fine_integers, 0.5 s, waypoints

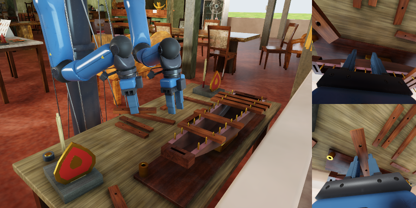R 423 -138 161, 12 12 -99, -63 78 1, 27. L 523 -19 149, 17 2 -99, -1 100 1, 44. Base. Camera 953 -673 503, -58 71 -40, 78 63 1
42265,-13822,16142,-9951,28148,1052,2720,52305,-1880,14926,-187,29750,214,4422,0,0,0

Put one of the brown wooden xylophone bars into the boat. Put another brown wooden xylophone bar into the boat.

60887,-12564,18549,-2039,29826,333,0,36731,5258,7142,-2439,30927,1,4422,1,3,-1
